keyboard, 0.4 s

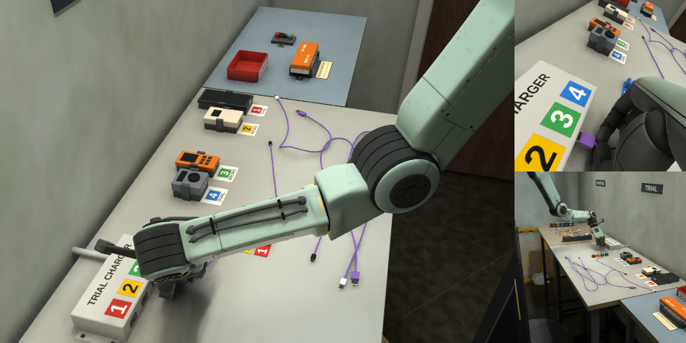R -153 753 609, -20 98 1, 32 5 94, 0, tips 20 47 129, 25 63 131, 8 54 75, -13 52 68. Base. Camera 1620, 0 62 78, 100 -1 0

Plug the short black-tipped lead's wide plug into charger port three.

> a8 r2 w1
